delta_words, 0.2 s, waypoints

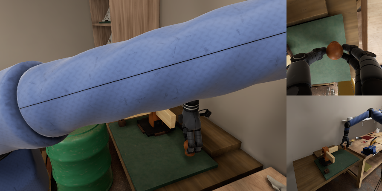R 191 498 656, 6 100 6, 10 5 -99, 44, tips 0 -34 176, 15 32 178, -15 32 178. Base. Camera 606, -1 38 93, 100 2 0

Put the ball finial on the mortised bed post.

R up 70 away 70 tipaway 4 ccw 19 tipright 9 close 15t500522493i500482495m500483496 B500500500
